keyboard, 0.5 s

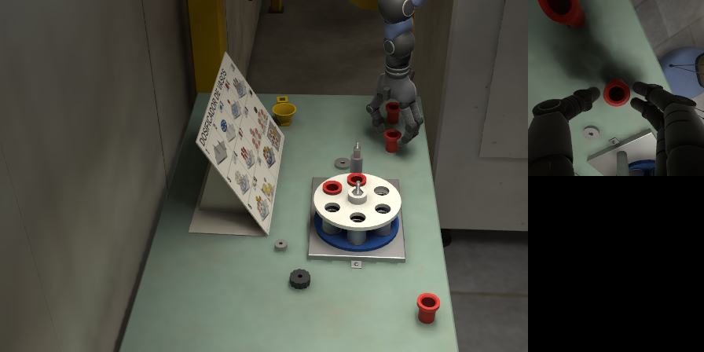R 308 1132 1693, 1 100 0, 75 -1 -66, 53, tips 0 -38 176, 15 37 178, -15 37 178. Base. Camera 2009, -2 60 80, 100 3 0

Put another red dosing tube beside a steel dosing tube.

> x14 thumb 0 11 -2 index 0 -9 -2 middle 0 -10 -2
